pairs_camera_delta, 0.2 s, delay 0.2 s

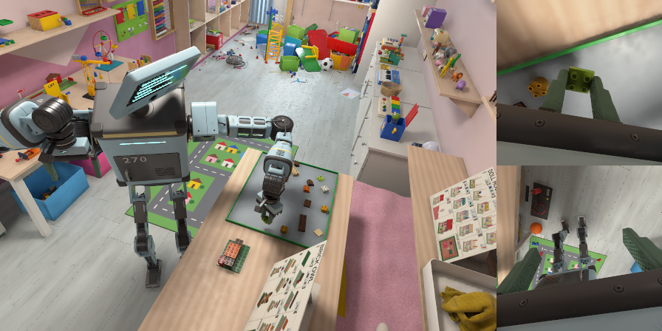R -516 28 914, -8 76 65, -98 7 -19, 110. L 79 226 1298, -7 75 66, -63 -54 55, 31. Base. Camera 1081, 8 -76 -65

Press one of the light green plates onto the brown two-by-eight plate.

R: position x=+0 y=+0 z=+0 | L: position x=-57 y=+19 z=-50 rotation rx=+1.2 ry=-12.1 rz=-10.3 grip=-31 | base forward=+0 left=+0 turn_left=+0.0
